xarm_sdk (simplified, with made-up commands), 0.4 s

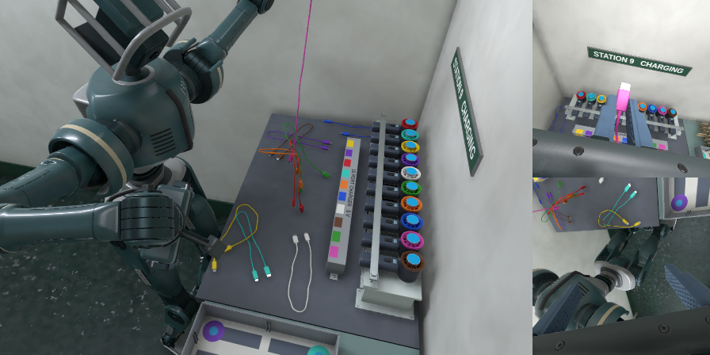R 355 -314 469, -28 53 -80, 14 -81 -57, 110. L 370 338 682, 85 21 -49, 20 -98 -6, 14. Base. Camera 681 -649 1012, -30 65 -69, 91 41 -1
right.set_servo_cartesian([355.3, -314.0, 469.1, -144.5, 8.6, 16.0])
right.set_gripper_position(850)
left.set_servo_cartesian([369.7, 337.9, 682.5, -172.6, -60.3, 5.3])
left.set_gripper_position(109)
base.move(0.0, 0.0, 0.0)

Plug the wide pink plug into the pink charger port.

right.set_servo_cartesian([355.5, -313.1, 469.4, -144.5, 8.7, 16.0])
left.set_servo_cartesian([366.5, 417.0, 591.2, -168.9, -47.0, 4.5])
left.set_gripper_position(0)
